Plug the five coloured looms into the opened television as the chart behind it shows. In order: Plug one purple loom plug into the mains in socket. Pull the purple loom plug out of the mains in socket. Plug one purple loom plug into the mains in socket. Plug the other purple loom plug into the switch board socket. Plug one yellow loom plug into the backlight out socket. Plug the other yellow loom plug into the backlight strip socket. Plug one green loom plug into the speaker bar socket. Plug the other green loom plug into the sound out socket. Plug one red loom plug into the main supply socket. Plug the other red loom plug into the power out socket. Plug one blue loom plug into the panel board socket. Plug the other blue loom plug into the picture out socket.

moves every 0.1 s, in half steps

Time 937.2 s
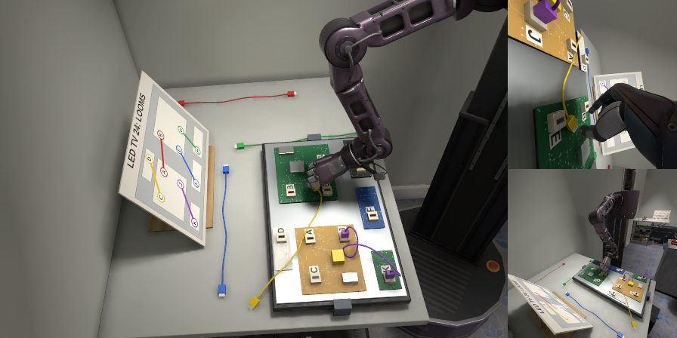C551 R525737430461584538420488442014t512520605i513558605m505536563r492534555l482533550e537643449

R507508498499500498500e502510509
R511518499e504520516
R510524501499502498500e507526517
R508526502e509528513
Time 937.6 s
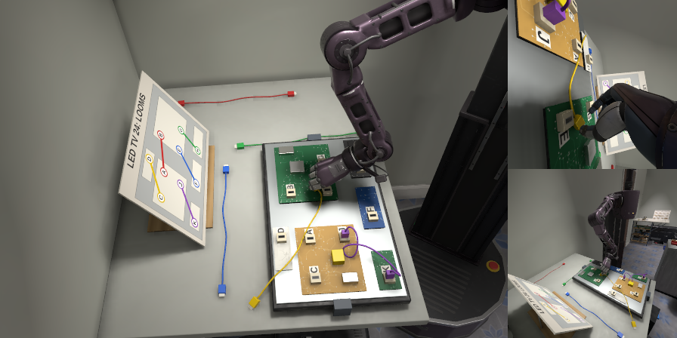C551 R527740430462585538419489442014t512520605i513558605m505536563r492534555l482533550e538647451

R504524499498500499500e508524509
R502518499e506518508
R502510499e503510509
R502504501e502506507
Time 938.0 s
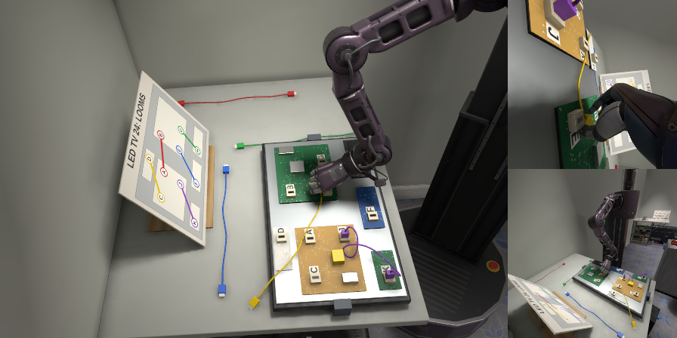C551 R527745430462585537419489442014t512520605i513558605m505536563r492534555l482533550e540651453

hold
Rt501501500
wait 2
Rt500506500i500494500
Re500502508
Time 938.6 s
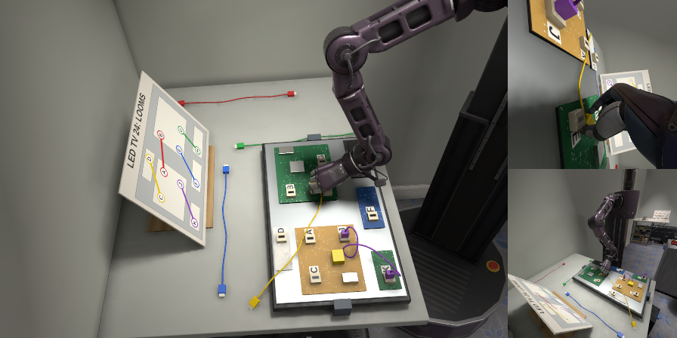C551 R527745430462585537419489442010t512523605i513556606m505536563r492534555l482533550e540651453

R502498501i500494500
Rt501500500i501494500
R502498499t501505498i501494498
Rt502513496i502488496m500500498r500500499l500500498
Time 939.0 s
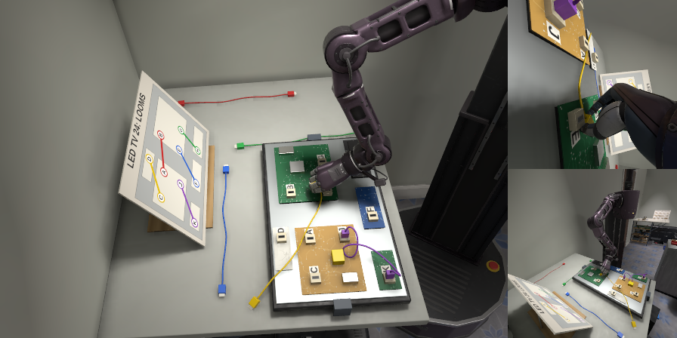C551 R527745430462585537419489442007t512524605i513551606m505536563r492534555l482533550e540651454

Rt502521493i503483493m500500497r500500497
Rt502522493i503483493l501500498
Ri503482493m500500497l501500498
Ri503482492m500500497r500500498
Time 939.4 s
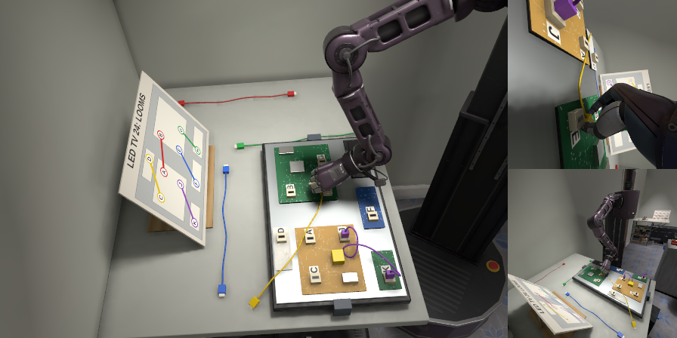C551 R527745430462585537419489442005t512526604i514551605m505537559r492534552l483533548e540651454

Rt503520493r500500498l500500498
Rm500500497r500500498l500500498
hold
Rt505519493m500500497r500500498l500500498
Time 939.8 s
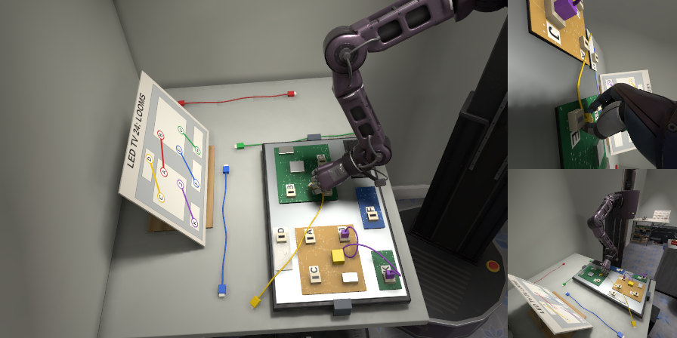C551 R527745430462585537419489442004t510527604i517551605m505537556r492534550l482533546e540651454

hold
hold
Rt506519493i500481492m500501498r499501499l500501499
hold
